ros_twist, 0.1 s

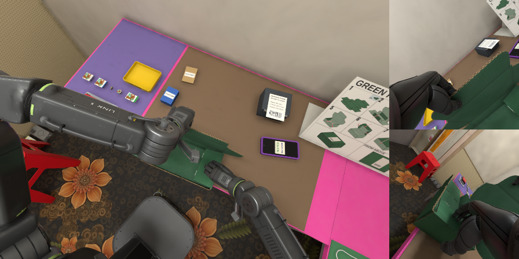R 488 -21 871, 20 15 -97, -16 98 12, 56, tips 13 8 104, 18 76 105, 4 75 105, -10 73 102, -24 76 91. L 517 143 1053, 3 1 -100, -96 -29 -3, 0, tips 13 -31 104, 18 -42 105, 4 -42 104, -11 -42 102, -23 -41 92. Base. Camera 390 22 1556, 26 18 -95, 64 -77 2

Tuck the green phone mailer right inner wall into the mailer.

right_twist: {linear: {x: 0.021, y: 0.002, z: -0.009}, angular: {x: 0.04, y: -0.10, z: 0.33}}
right_gripper: {position: 0.020}
right_thumb: {thumb_x: 0.006, thumb_y: 0.102, thumb_z: -0.035}
right_index: {index_x: 0.001, index_y: -0.054, index_z: -0.009}
right_middle: {middle_x: 0.001, middle_y: -0.030, middle_z: -0.005}
right_ring: {ring_x: 0.000, ring_y: 0.000, ring_z: 0.000}
right_little: {little_x: 0.000, little_y: 0.000, little_z: 0.000}
left_twist: {linear: {x: 0.000, y: 0.000, z: 0.000}, angular: {x: 0.00, y: 0.00, z: 0.00}}
left_gripper: {position: 0.000}
left_thumb: {thumb_x: 0.000, thumb_y: 0.000, thumb_z: 0.000}
left_index: {index_x: 0.000, index_y: 0.000, index_z: 0.000}
left_middle: {middle_x: 0.000, middle_y: 0.000, middle_z: 0.000}
left_ring: {ring_x: 0.000, ring_y: 0.000, ring_z: 0.000}
left_little: {little_x: 0.000, little_y: 0.000, little_z: 0.000}
cmd_vel: {linear: {x: 0.000, y: 0.000}, angular: {z: 0.00}}
